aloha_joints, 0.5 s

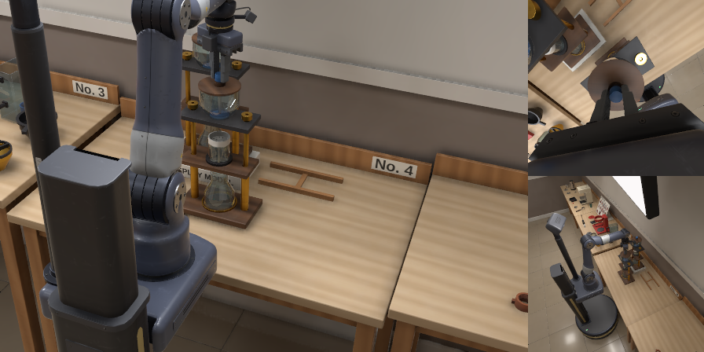R joints -4 18 76 0 86 -154, 476 32 1147, 0 0 -100, -36 -93 0, 23. Torso joints 512. Base. Camera -970 -592 1878, 79 27 -55, 35 -94 4
[-0.078, 0.309, 1.328, -0.003, 1.501, -2.691, 0.21, 0.512, 0.000, 0.000, 0.000]

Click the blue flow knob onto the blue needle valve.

[-0.080, 0.314, 1.346, -0.004, 1.479, -2.690, 0.00, 0.512, 0.000, 0.000, 0.000]
